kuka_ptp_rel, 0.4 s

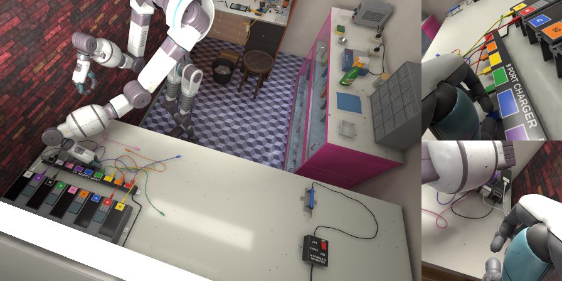R joints 25 5 -17 128 11 -107 5, 548 -54 199, 0 -1 -100, 94 34 0, 2, tips 24 42 133, 27 75 135, 9 54 93. L joints 54 -5 -2 45 -40 -115 123, 776 267 17, 2 14 -99, 59 -81 -10, 1, tips 22 -43 134, 27 -73 136, 9 -56 78. Torso joints 568. Base. Camera 647 985 1102, -37 -34 -86, -73 68 5

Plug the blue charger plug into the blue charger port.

R: GRIP(1.7)
L: PTP_REL {A1 -0.04, A2 -0.03, A3 0.03, A4 0.11, A5 0.00, A6 0.12, A7 0.03}
L: GRIP(2.6)
L: SET_thumb({thumb_x -3.6, thumb_y 12.5, thumb_z 5.2})
L: SET_index({index_x -1.8, index_y -13.8, index_z 6.0})
